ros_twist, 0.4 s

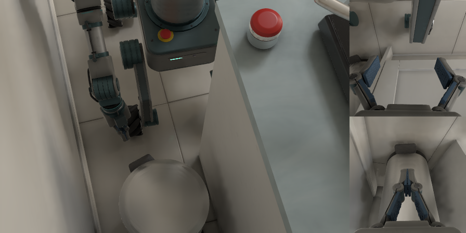R 343 -229 259, 35 12 -93, -32 95 0, 0. L 244 122 322, 0 0 -100, 0 100 0, 96. Base. Camera 944 -212 1910, -36 8 -93, 19 98 1

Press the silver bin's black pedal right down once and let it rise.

right_twist: {linear: {x: 0.001, y: 0.000, z: 0.002}, angular: {x: 0.00, y: 0.00, z: 0.00}}
right_gripper: {position: 0.000}
left_twist: {linear: {x: 0.001, y: 0.000, z: 0.001}, angular: {x: 0.00, y: 0.00, z: 0.00}}
left_gripper: {position: 0.096}
cmd_vel: {linear: {x: 0.000, y: 0.000}, angular: {z: 0.000}}
